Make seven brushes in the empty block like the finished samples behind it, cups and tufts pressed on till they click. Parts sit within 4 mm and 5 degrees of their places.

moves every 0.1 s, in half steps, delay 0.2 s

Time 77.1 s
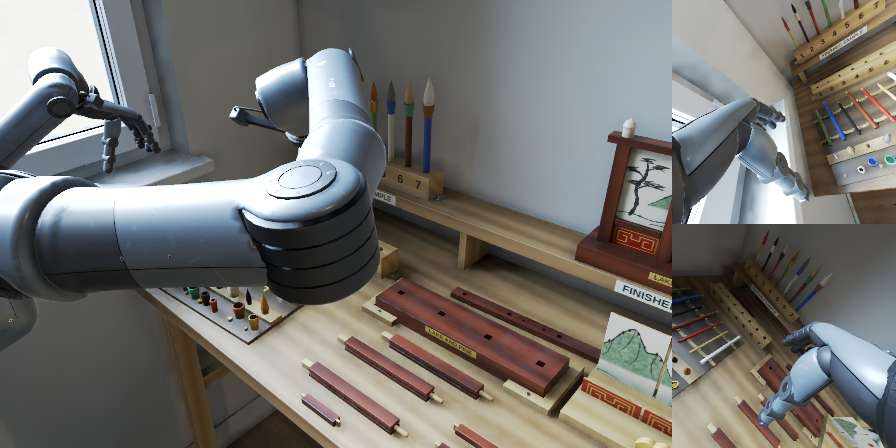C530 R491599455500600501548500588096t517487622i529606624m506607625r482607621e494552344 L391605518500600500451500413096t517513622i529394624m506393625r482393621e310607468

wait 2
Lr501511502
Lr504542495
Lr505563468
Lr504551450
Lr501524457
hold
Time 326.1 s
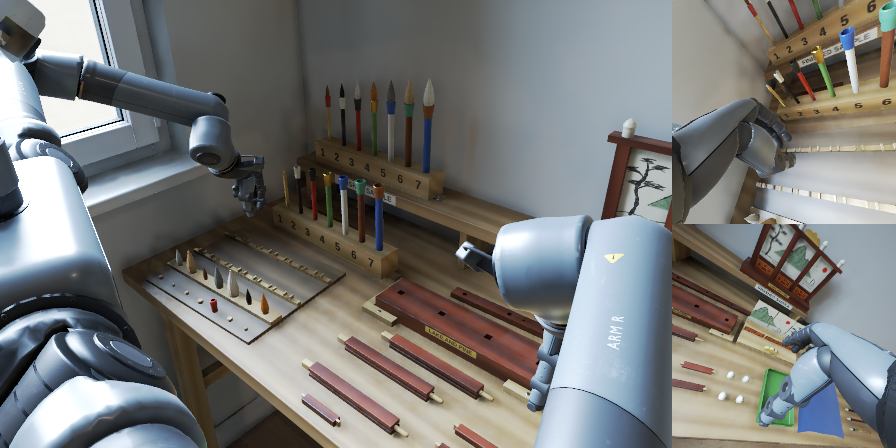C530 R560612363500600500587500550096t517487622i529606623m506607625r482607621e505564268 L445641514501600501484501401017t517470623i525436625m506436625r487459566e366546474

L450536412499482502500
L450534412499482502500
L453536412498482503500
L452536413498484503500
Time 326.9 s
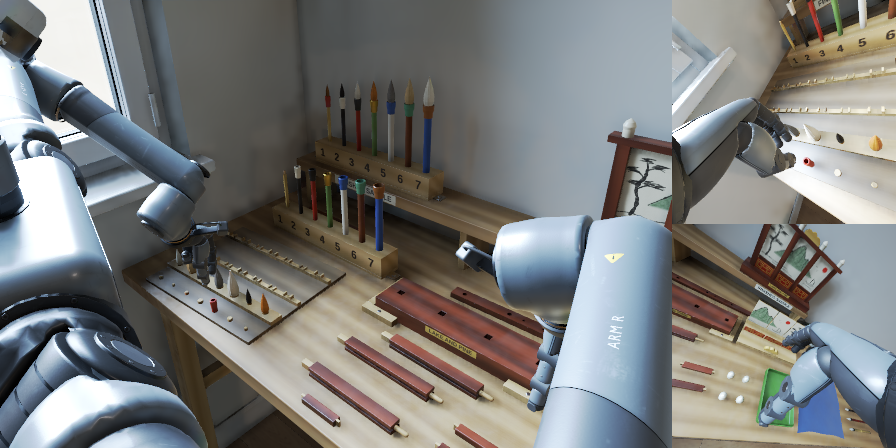C530 R560612363500600501587500550096t517487622i529606623m506607625r482607621e505564268 L426656479500600500508500400017t517470623i525436625m506436625r487459566e366547475

hold
hold
hold
hold
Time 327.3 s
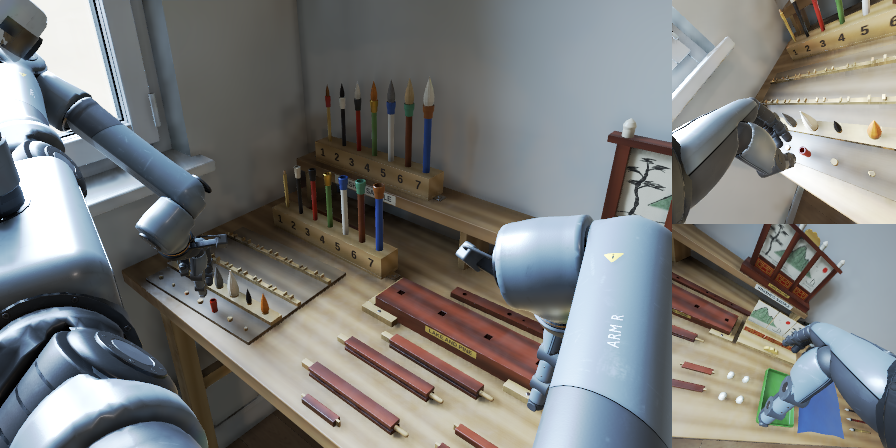C530 R560612363500600500587500550096t517487622i529606623m506607625r482607621e505564268 L425658478500600500509500400017t517470623i525436625m506436625r487459566e367550476

hold
L509512501
L518522502
L516530501
L511532502
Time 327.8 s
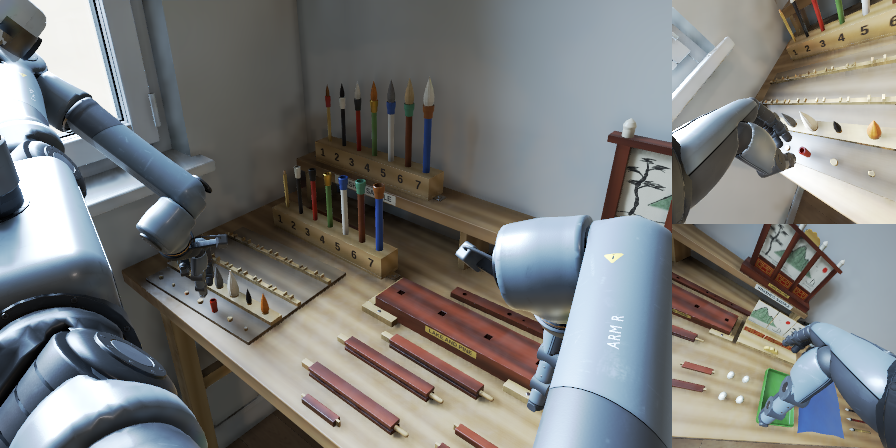C530 R560612363500600501587500550096t517487622i529606623m506607625r482607621e505564268 L427660478500600500509500400017t517470623i525436625m506436625r487459566e369553478

L504530501
L502522501t500498500i500504500m500503500
L500512500t500496500i499506500m500505500
L500506500t500496500m500506500
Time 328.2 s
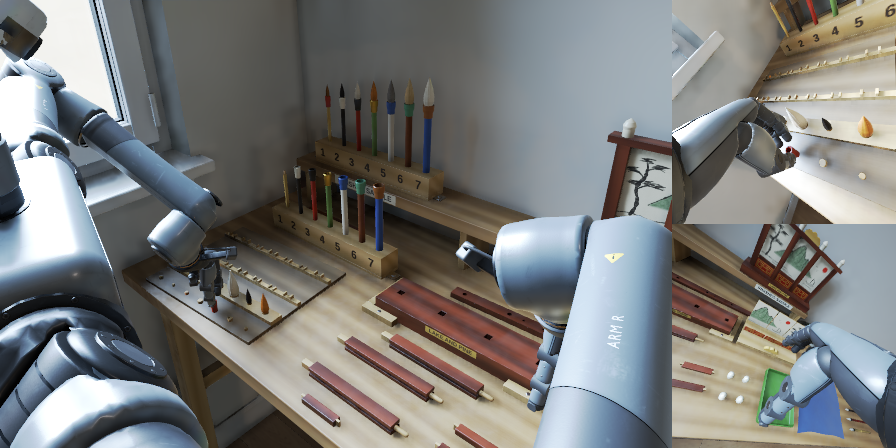C530 R560612363500600500587500550096t517487622i529606623m506607625r482607621e505564268 L429666479500600500509500400017t517470623i525436625m506436625r487459566e371559481

Lt500496501i499506500m500506500
Lt500496501i499506500m500506500
Lt500501500i499506500m500501500
Lt501493497i500503498m500503498
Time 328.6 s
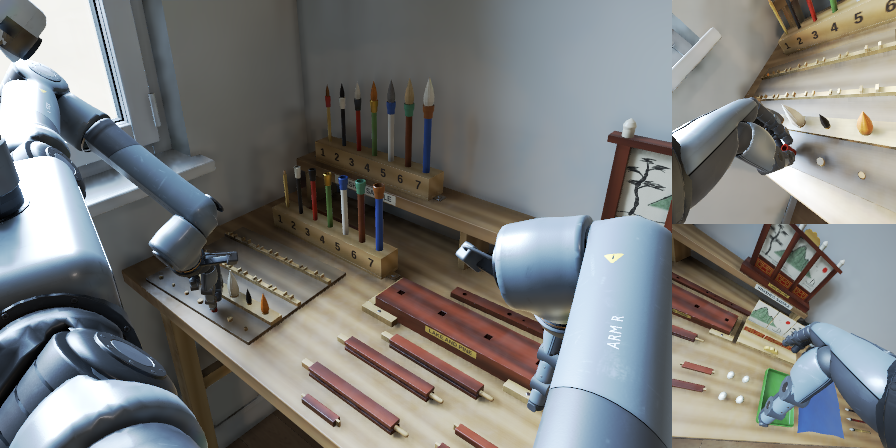C530 R560612363500600501587500550096t517487622i529606623m506607625r482607621e505564268 L429668479500600500509500400008t516467624i524443625m506443625r487459566e371560481

Lt502486495i500505497m500505497r500500497
hold
L500496500t501489497r500500497
L500472500r500500497
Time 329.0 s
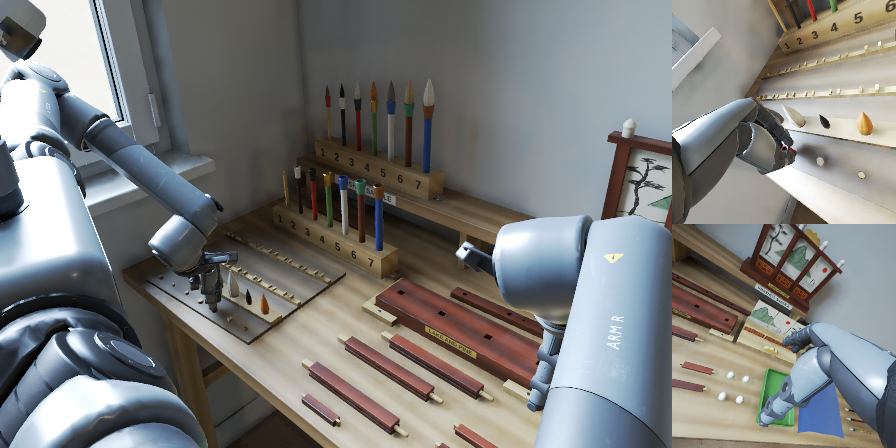C530 R560612363500600500587500550096t517487622i529606623m506607625r482607621e505564268 L429668479500600500509500400005t517465623i524444625m506444625r487459565e371560481

L501446506
L511426524501504503500t502489497i500506498r500500497
L520416546502510508500
L531430573502514511500t502488496m500505497r500500497
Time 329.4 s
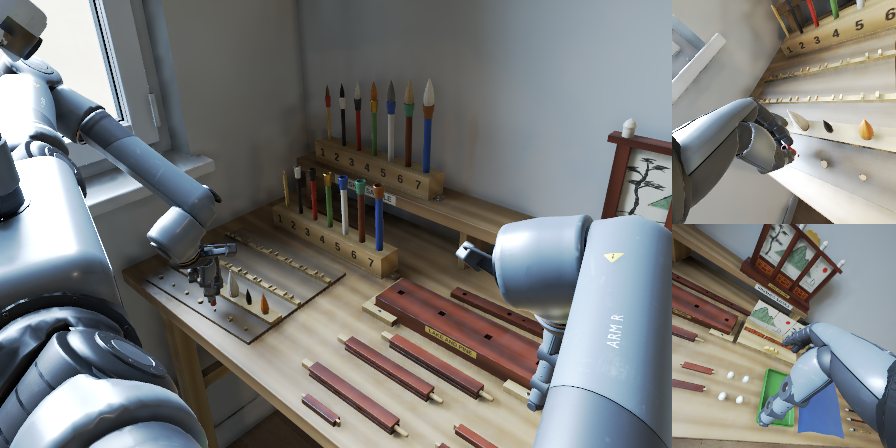C530 R560612363500600500587500550096t517487622i529606623m506607625r482607621e505564268 L429660480499600500509500400005t516465623i524444625m506444625r487459561e368551477

L539452590504516512500i499507497
L543464598504516512500t502487495m500506497r500499498
L544466601505516515500
L542466600505518515500r500499499
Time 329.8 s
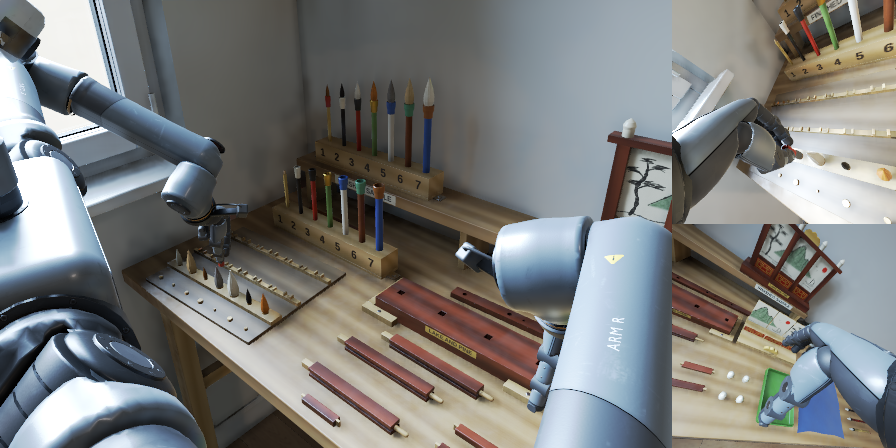C530 R560612363500600501587500550096t517487622i529606623m506607625r482607621e505564268 L436646496491600502498502400004t517465623i524444625m506444624r487459558e367547475

L541466598505518515500t502486495i499508497m500507497r500499499
L541468598506518513500
L543468598506518513500e532524521
L542468600507516514500e541524522
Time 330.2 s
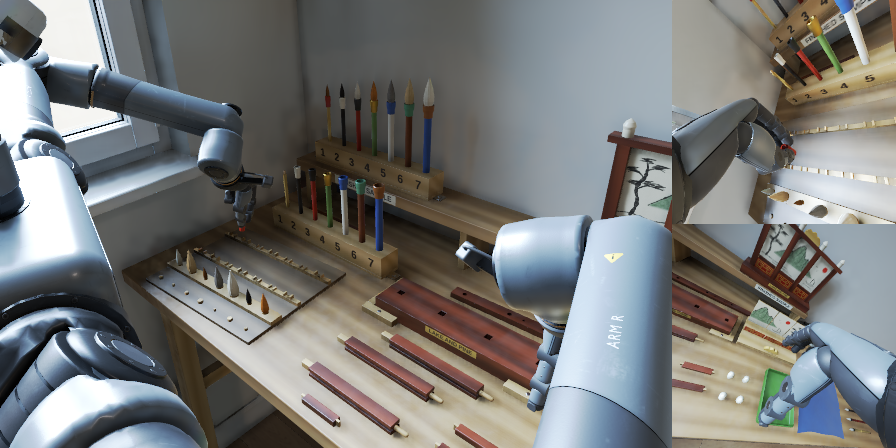C530 R560612363500600501587500550096t517487622i529606623m506607625r482607621e505564268 L444639518480598506486503401004t517464623i524444624m506444624r486458557e372553479

L542466600507516514500
L541468598505518515500
L541468598505518515500
L541472598507518514500
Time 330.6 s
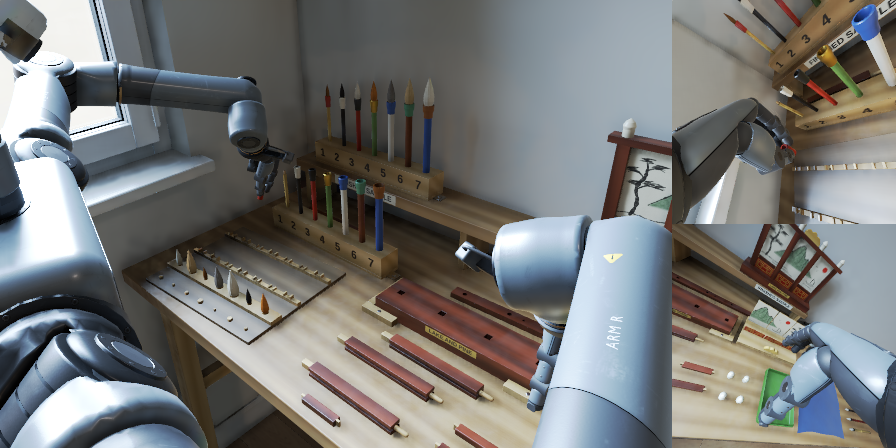C530 R560612363500600500587500550096t517487622i529606623m506607625r482607621e505564268 L453633540470595512473504404004t517464623i524444624m506444624r486457557e381559484

L542478592507516512500
L538494573504510508500
L533508548504506505500
L518510524
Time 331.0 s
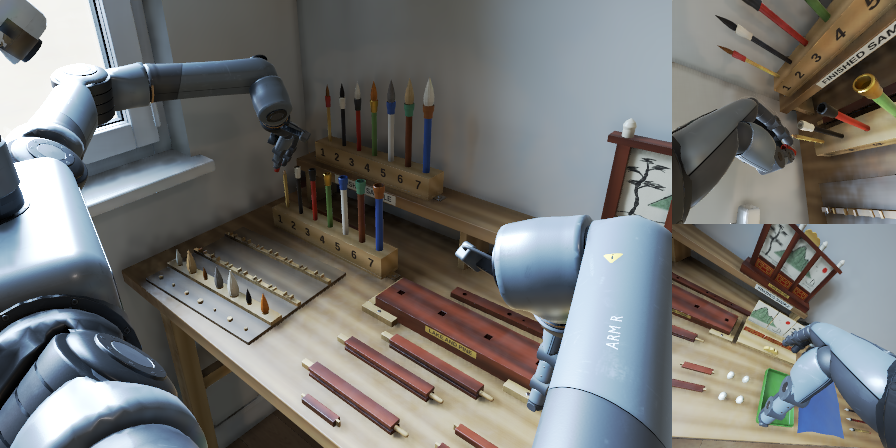C530 R560612363500600501587500550096t517487622i529606623m506607625r482607621e505564268 L462627560462591517462502408004t517464623i524444624m506444624r486457557e395565488

hold
hold
hold
hold
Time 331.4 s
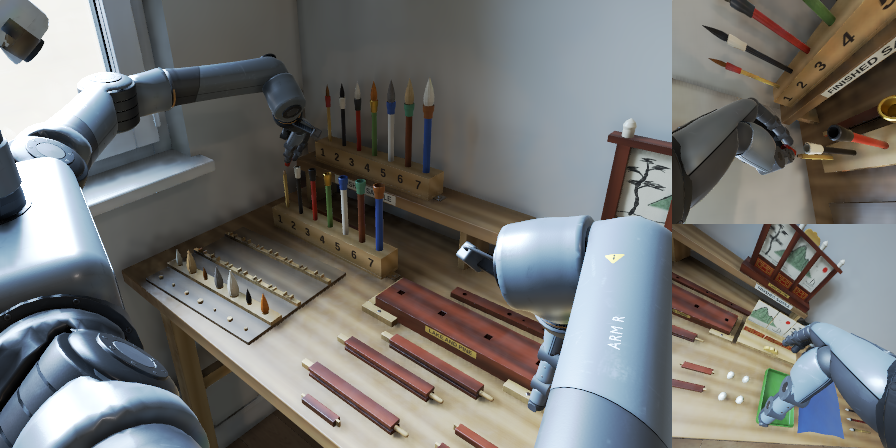C530 R560612363500600500587500550096t517487622i529606623m506607625r482607621e505565268 L465629565461590519460502408004t517464623i524444624m506444624r486457557e399567488

hold
hold
hold
L498506503499500502500
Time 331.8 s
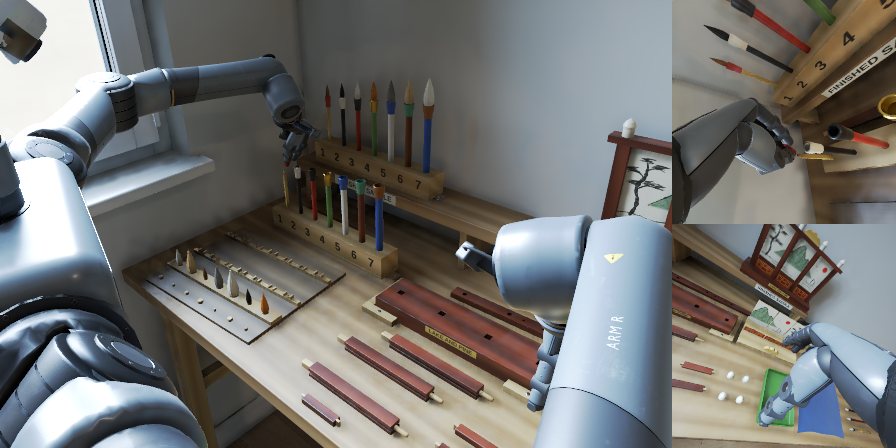C530 R560612363500600500587500550096t517487622i529606623m506607625r482607621e505565268 L465629565461590519460502408004t517464623i524444624m506444624r486457557e399567488

L497514505498498506500
L496518507497498508500
L497516505497500505500
L498512503
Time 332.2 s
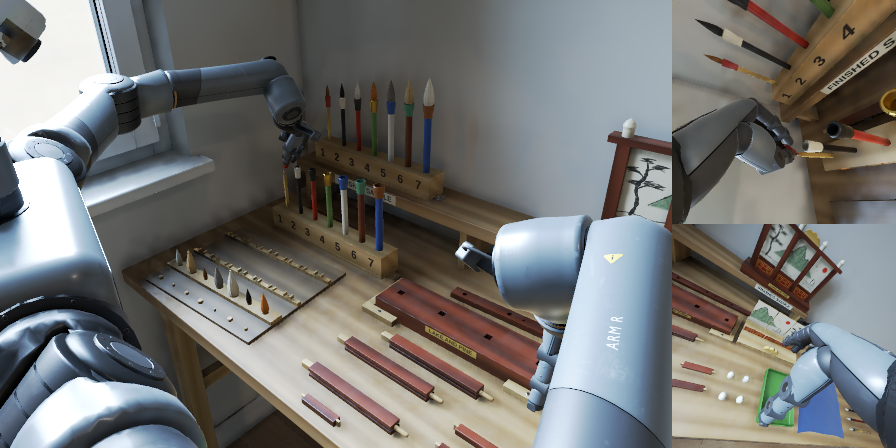C530 R560612363500600501587500550096t517487622i529606623m506607625r482607621e505565268 L464631566458589518461500408004t517464623i524444624m506444624r486457557e401568488

L497508501
L493504503502500501500
L489502505501500498500
L488500504493500486500
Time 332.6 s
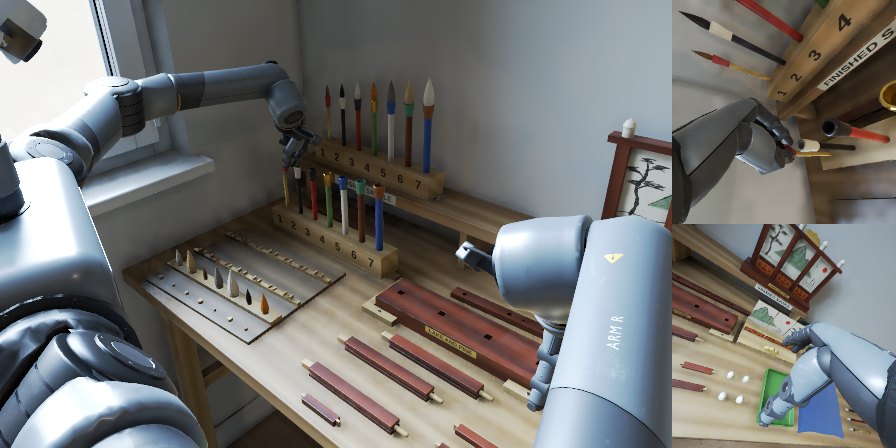C530 R560612363500600501587500550096t517487622i529606623m506607625r482607621e505565268 L463633567457588517461499408004t517464623i524444624m506444624r486457557e401569488

L486496503487500472500
L486496503485498464500t501487496
L488498504485498464500
L489500505485500464500
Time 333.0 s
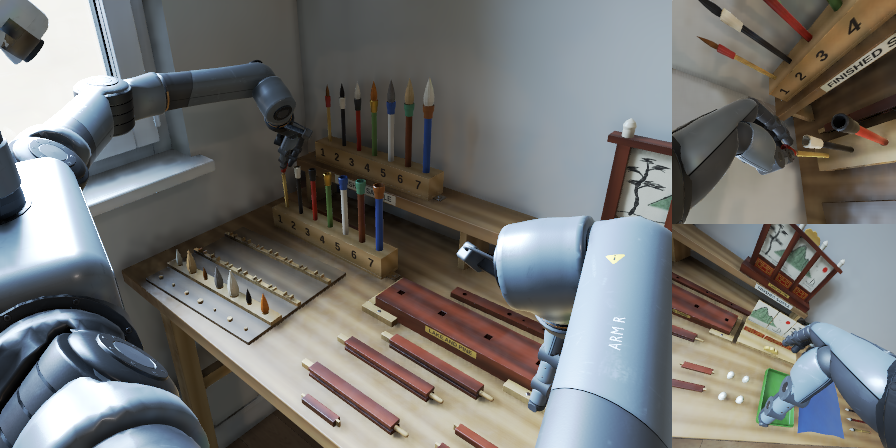C530 R560612363500600501587500550096t517487622i529606623m506607625r482607621e505565268 L461633567473596510461499408004t517464623i524444624m506444624r486457557e394568488

L491502503486500467500
L494502501491500477500
L497500501
hold
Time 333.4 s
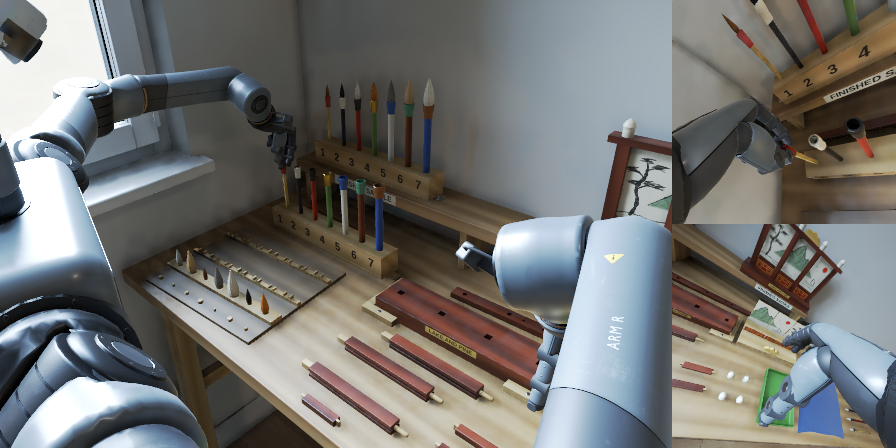C530 R560612363500600501587500550096t517487622i529606623m506607625r482607621e505565268 L460634567495600501461499408004t516465623i524444624m506444624r486457557e387569487

hold
L500502500t502489497i500506498m500505498
Lt500496499i500502499m500502499
L500502500t500501500i500499500m500499500
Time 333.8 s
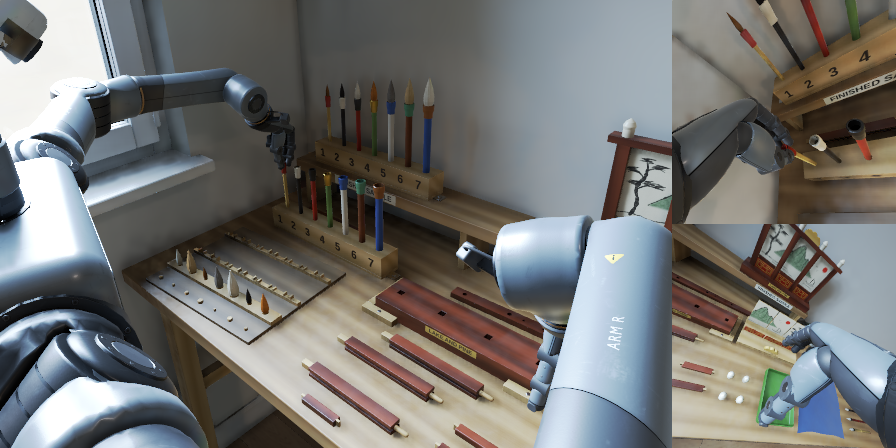C530 R560612363500600501587500550096t517487622i529606623m506607625r482607621e505565268 L460634567495600501461499408004t516465623i524444624m506444624r486457557e387569487

L500502500t500501500i500499500m500499500
Lt500502500i500498500m500498500
Lt500502500i500498500m500498500
Lt500504500i500496500m500496500
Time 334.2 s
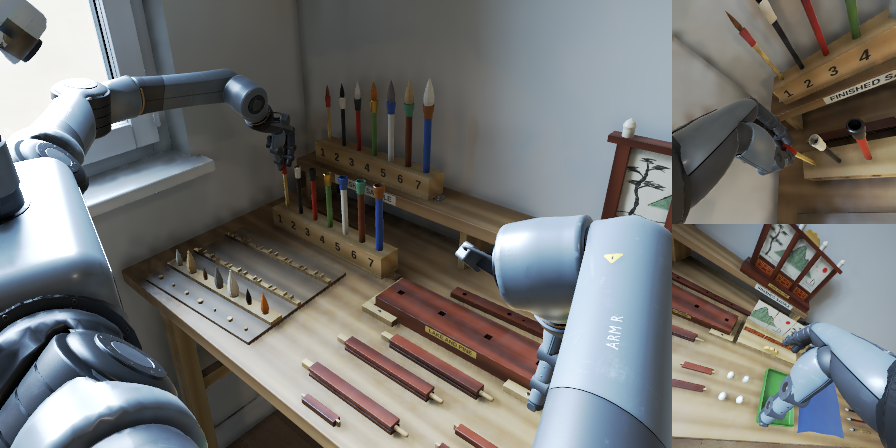C530 R560612363500600500587500550096t517487622i529606623m506607625r482607621e505565268 L460635567495600501461499408008t516467623i524443625m506442625r486457557e387569487

Lt500502500i500496500m500496500
Lt501501500i500496500m500496500r500501505
hold
Li500498500r500501505
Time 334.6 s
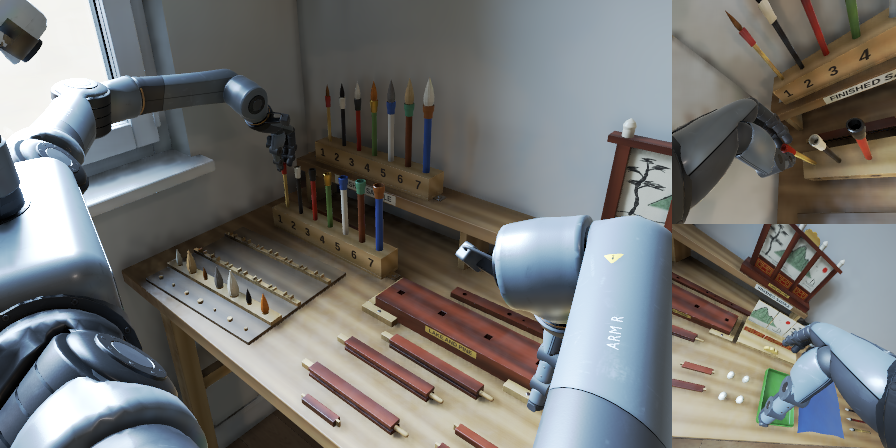C530 R560612363500600500587500550096t517487622i529606623m506607625r482607621e505565268 L460635567495600501461499408015t516470623i525438624m506438625r487458558e387569487

Lr500501505
L500490500r500501505
L500480500t500498500i500502500m500503500
L500478500t500496500i500504500m500505500
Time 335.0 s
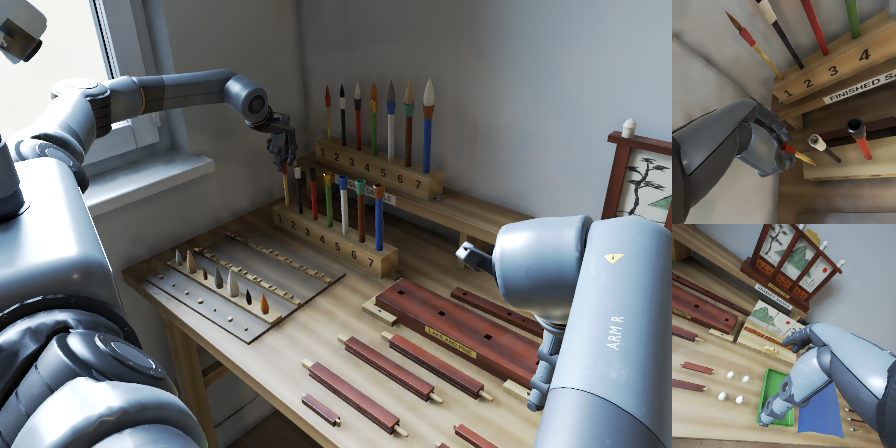C530 R560612363500600500587500550096t517487622i529606623m506607625r482607621e505565268 L460634567495600501461499408017t517470623i525436624m506436625r487459565e387569487

L500486500t500496500i500505500m500505500
Lt500496500i500505500m500505500
L499498502t500496500i500505500m500505500
Lt500496500i500505500m500505500
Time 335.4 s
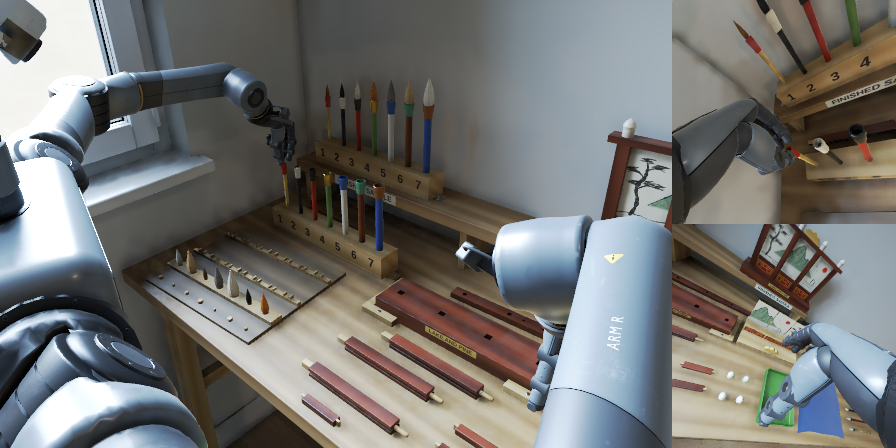C530 R560612363500600501587500550096t517487622i529606623m506607625r482607621e505565268 L460631567495600501461499408008t517466623i525441625m506442625r487459566e387568487

Lt500496500i500505500m500505500
Lt500496500i500505500
L500502500t500496500
L500508500t501496499i500503499m500503499
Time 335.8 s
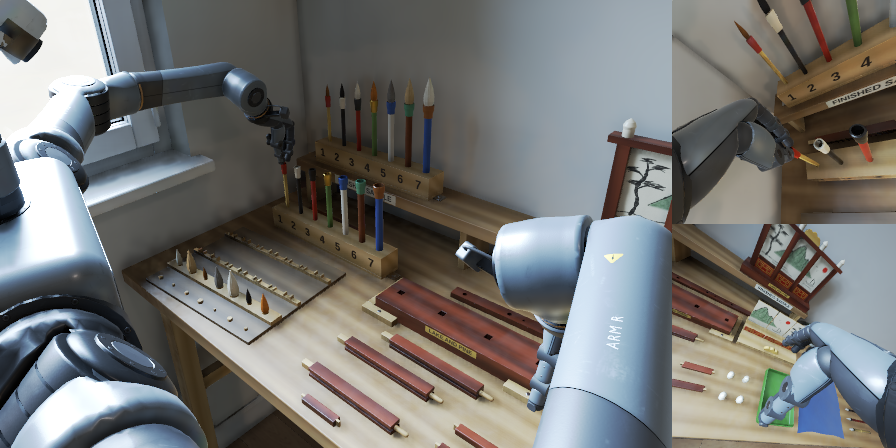C530 R560612363500600500587500550096t517487622i529606623m506607625r482607621e505565268 L460631567495600501461499408000t517461623i524447625m506448625r487459566e387568487

L499516502t503481492i499511495m500510494r500500498
L499522502t504474488i499514494m500512493r500500497
L499530502t504473487i499515494m500512494
L499538502t507460474i498523488m500519488r500500497
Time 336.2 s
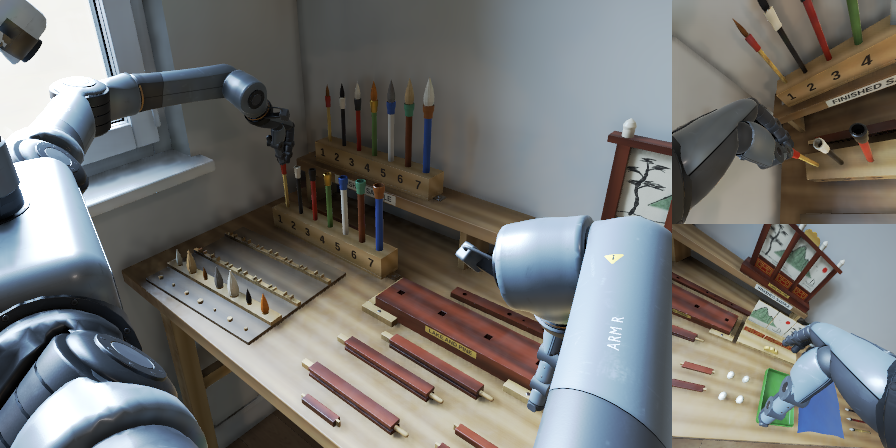C530 R560612363500600501587500550096t517487622i529606623m506607625r482607621e505564268 L460632568496600501461499408000t517458623i524449624m506452623r487459565e387568487

L498542503t508457471i498525486m500520487r500500497
L498542503
Lm500517488r500500497
hold
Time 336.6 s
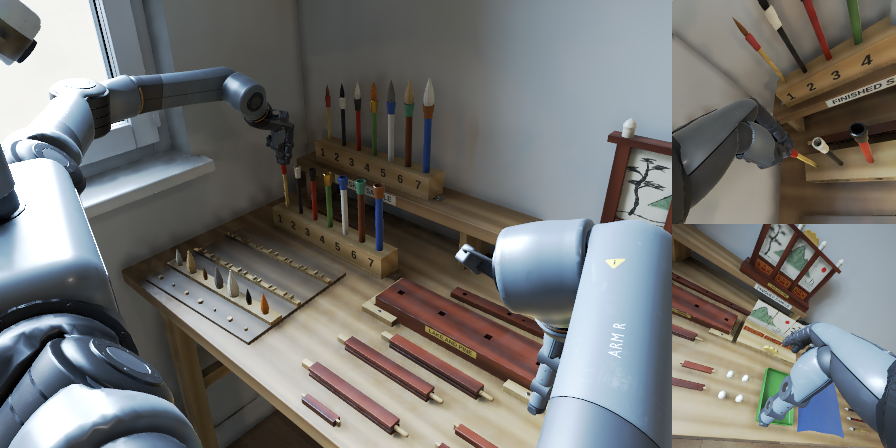C530 R560612362500600501587499550096t517487622i529606623m506607625r482607621e505564268 L460633568497600502461501408000t516456622i524451624m506455621r487459561e388569487

Lr500499497
L498538503t508460474i498523487
L498522503t506470483i499514492m500509493r500500501
L500504500t503488495i500505497m500500499r500501505
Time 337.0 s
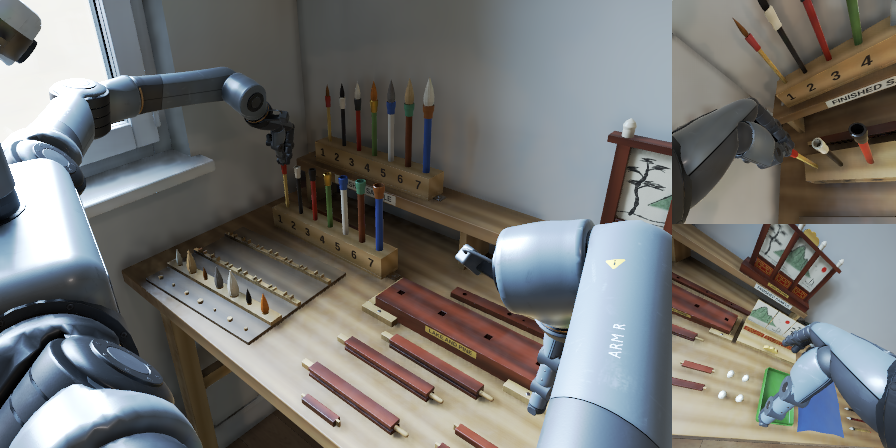C530 R560612362500600501587499550096t517487622i529606623m506607625r482607621e505565268 L460633568497600502461501408000t516456622i524451624m506455621r487459558e388569487

L499484494498500503500t501509501i501490500m500486503r500501508
L495466482501500503500t500517502i501485500m500481503
L486476448502500504500t499518502i502484500m500483502r500500504
L479504415504502508500i501490501
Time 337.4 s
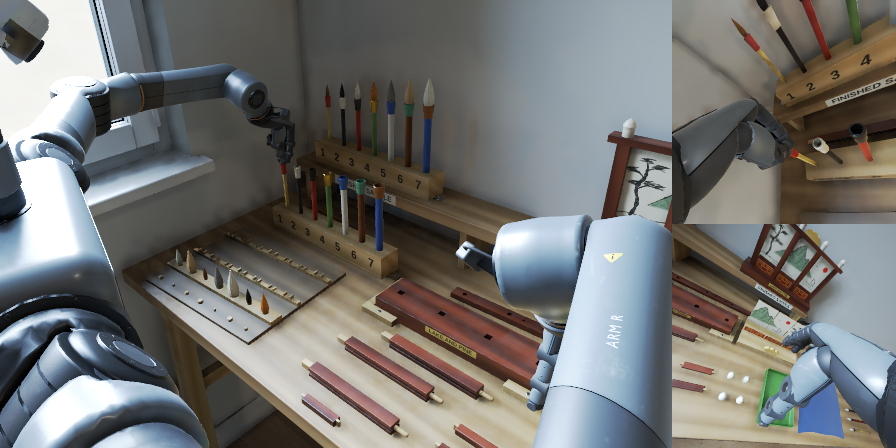C530 R560612364500600500587500550096t517487622i529606623m506607625r482607621e505565268 L460630567494600501461499408002t517462622i524442624m506443624r487460565e386566486

L474526401503502509500
L474534401502502511500
L474538401502502511500
L474536401502502511500
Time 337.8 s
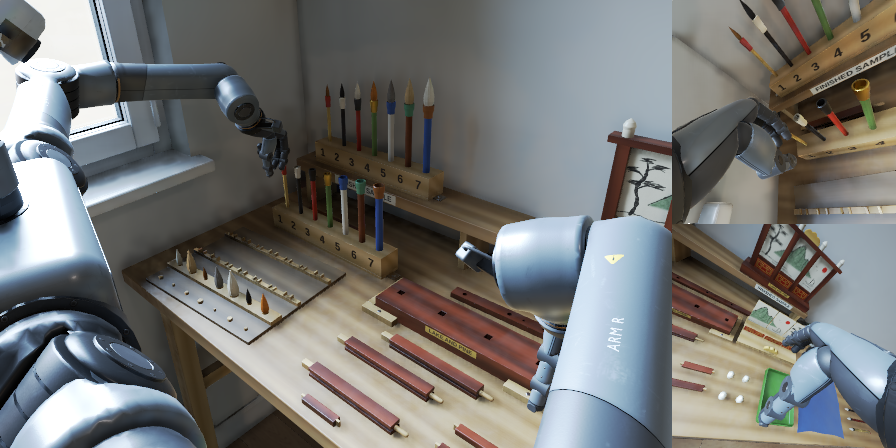C530 R560612363500600501587500550096t517487622i529606623m506607625r482607621e505565268 L454633547488599505460500408024t516473623i525432625m506433624r487460567e375557482

L472534400502500511500
L472532400502500511500
L472534400502502511500
L473536403502502511500
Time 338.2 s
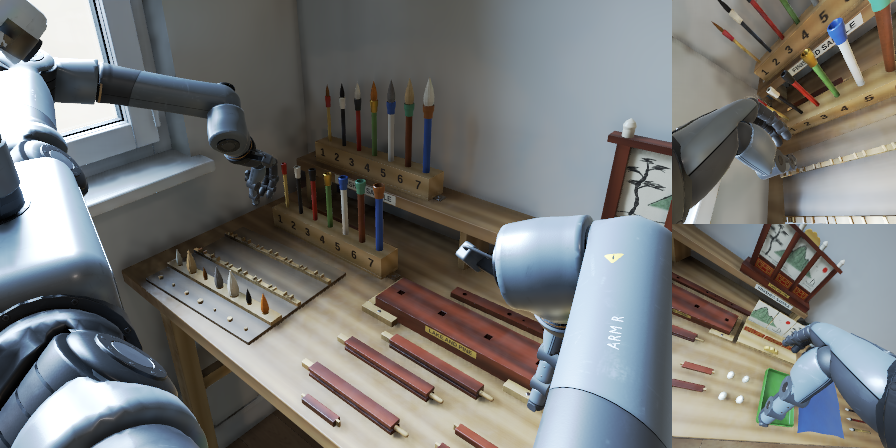C530 R560612363500600500587500550096t517487622i529606623m506607625r482607621e505565268 L448639526481598508460500409024t516473623i525432625m506433624r487460567e370552478

L473536403502500511500
L473534403503500509500
L474532404503502509500
L474532409502502511500
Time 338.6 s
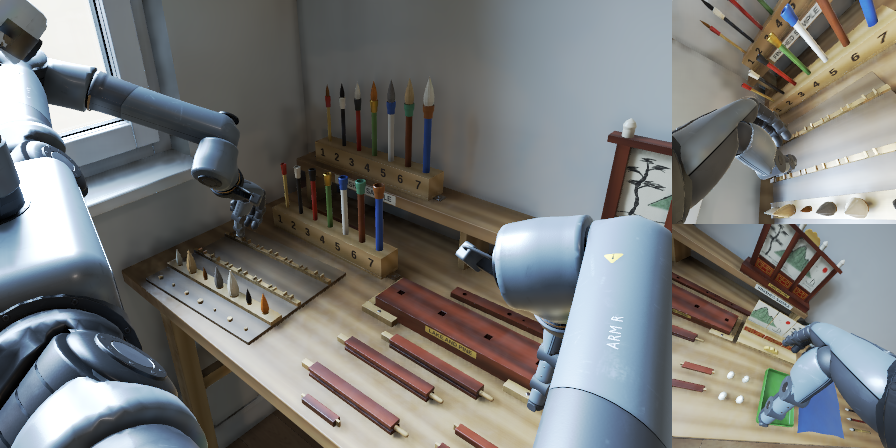C530 R560612363500600500587500550096t517487622i529606623m506607625r482607621e505565268 L442646505475596512459500409024t516473623i525432625m506433624r487460567e369550477

L479526426503500509500
L485518450503500507500
L493510474
hold
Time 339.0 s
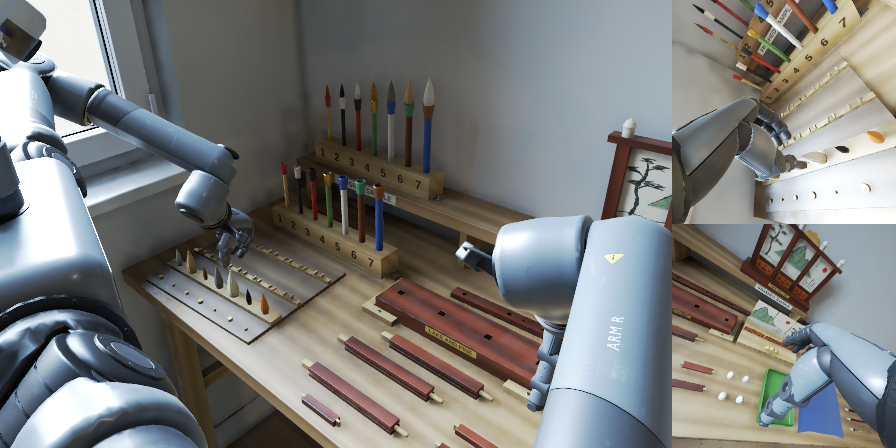C530 R560612363500600500587500550096t517487622i529606623m506607625r482607621e505565268 L438651489470594515458501409024t516473623i525432625m506433624r487460567e371554479

hold
hold
hold
L499522502
L497542501
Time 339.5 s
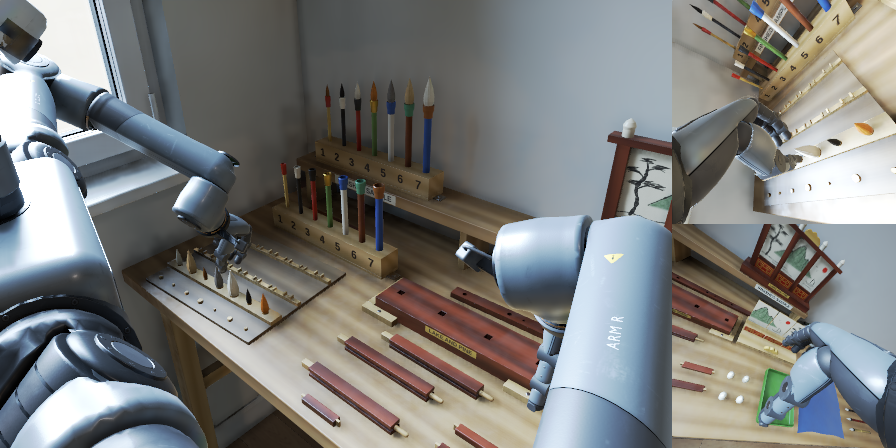C530 R560612363500600501587500550096t517487622i529606623m506607625r482607621e505565268 L438652488469594515458500409024t516473623i525432625m506433624r487460567e371555480

L499548502
L499546502
L500540500
L500534500t500497500i500504499m500502500
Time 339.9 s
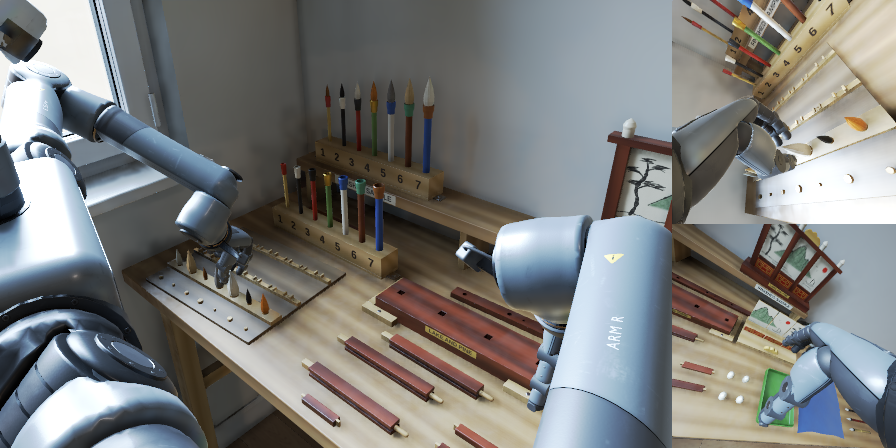C530 R560612363500600500587500550096t517487622i529606623m506607625r482607621e505564268 L437661489469594515458500409024t516473623i525432625m506433624r487460567e373562482

L500522500t500495500i499506499m500504500
Lm500504500
Lt500498500i500504500m500505500
L500500500t501501500i500499500m500505500
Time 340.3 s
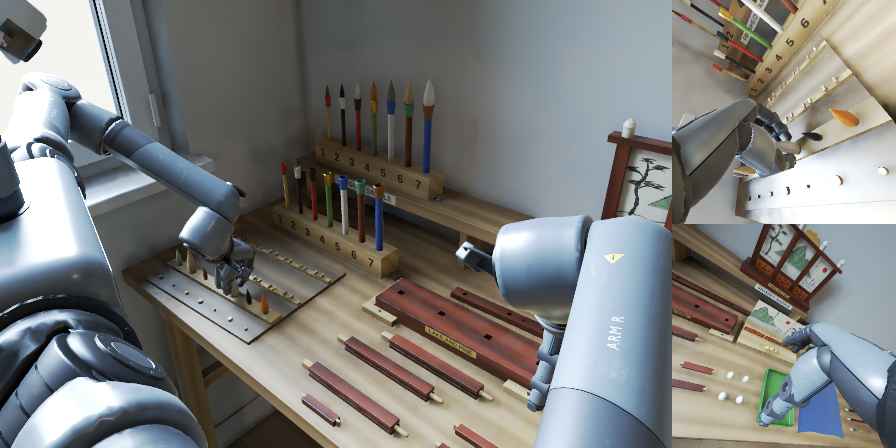C530 R560612363500600500587500550096t517487622i529606623m506607625r482607621e505564268 L437666489469594515458500409017t516470624i525436624m506437624r487460567e375565483

Lm500505500
Lt501498500i500501500m500499500
Lt501491498i500504499m500501499r500500499
Lt501486497i499506499m500503498r500500497
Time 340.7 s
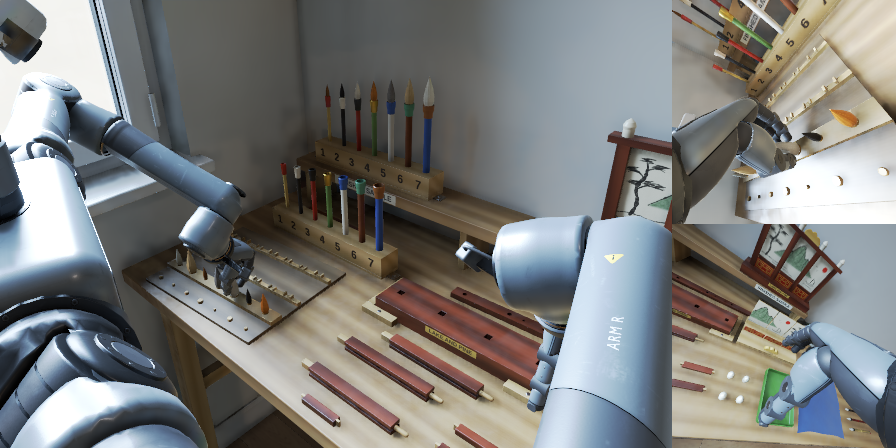C530 R560612363500600501587500550096t517487622i529606623m506607625r482607621e505565268 L437666489469594515458500409017t517472624i525436624m506440625r487460567e375565483

L500496500t501489497
L500476500i500506498m500505498r500500497
L505452503498500499500r500500497
L528436509496502495500r500500497
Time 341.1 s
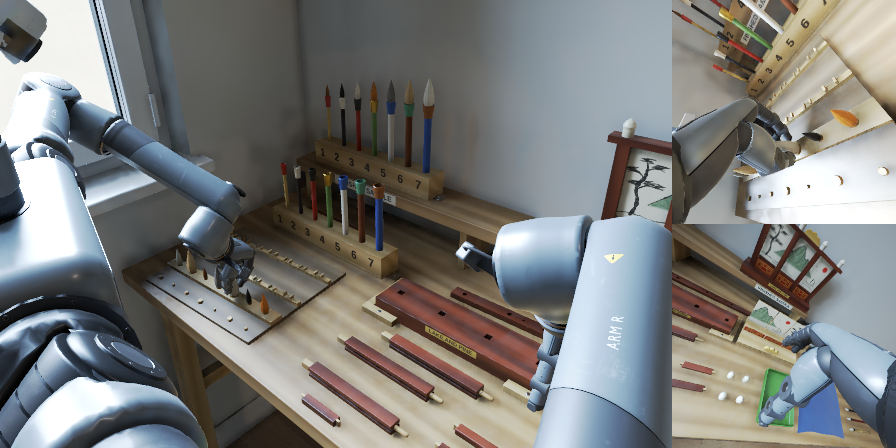C530 R560612363500600500587500550096t517487622i529606623m506607625r482607621e505565268 L437664489469594515458500409014t517469623i525437625m506439624r487460564e374564483

L554430516494504491500r500500497
L573434524492506487500
L581440529490506486500r500499497
L583442530490506486500
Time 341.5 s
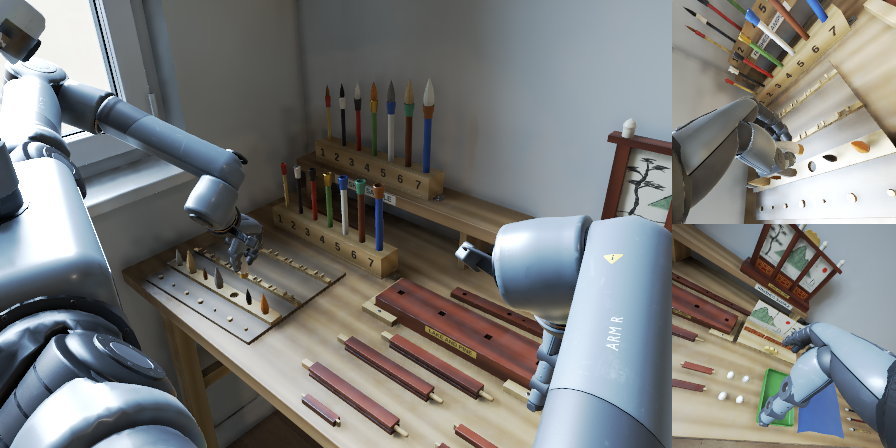C530 R560612363500600501587500550096t517487622i529606623m506607625r482607621e505565268 L448650492475596511455499411014t517469623i525437624m506440624r487460560e373557481

L582442528490506486500e521504509
L582444528493506486500t500490497r500499498e524504511
L584442529493506486500
L582444528490506486500
